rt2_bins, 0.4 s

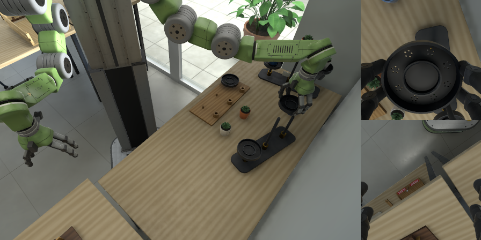R 387 -246 241, 0 0 -100, 0 100 0, 126, tips 18 -74 147, 18 74 147, -18 74 147, -18 -74 147. L 355 693 212, -1 -1 -100, 100 8 -1, 85, tips 19 52 148, 18 -49 147, -18 -49 147, -18 52 146. Base. Camera 879 108 930, -60 13 -79, 23 97 -2

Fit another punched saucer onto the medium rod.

0 128 128 128 128 128 128 0 128 128 128 128 128 128 128 128 128 128 128 128 150 133 122 128 128 128 113 128 128 128 128 128 128 128 128 128 128 128 128 128 128 128
